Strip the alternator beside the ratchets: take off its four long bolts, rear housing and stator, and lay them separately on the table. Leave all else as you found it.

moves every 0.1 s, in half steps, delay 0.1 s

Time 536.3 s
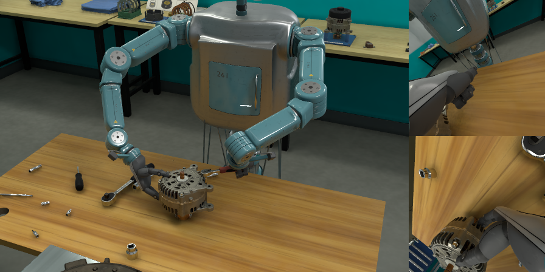C529 R470712559588501452499600498081t521499625i520595627m503594625e425641639 L531711558516599498519495402000t555400578i524457556m505460553e579645573

L460502585502414496500e583508500
L440504585499402497500e571506503
L422506577499396497500e543500502
L415504558501402498500e513494499
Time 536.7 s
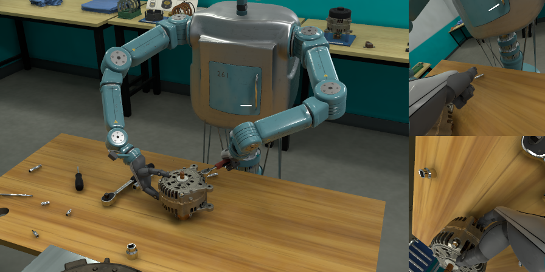C529 R470712559588501452498600498081t521499625i521595627m503594625e425641639 L523711573515599505568493427000t555400578i524457556m505460553e594646572

L415506538502412501500e486490496
L419508523500422500500
L423506511501428498500
L436506502501442498500
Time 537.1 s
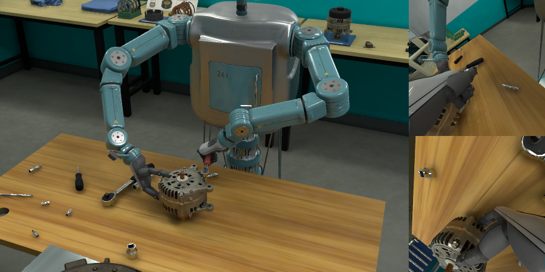C529 R470712559588501452498600498081t521499625i521595627m503594625e425641639 L505711583509599512599493485000t555400578i524457556m505460553e594643572

L485506500501488498500
L540506498501538498500
L572506491501568498500
L579506481503578499500
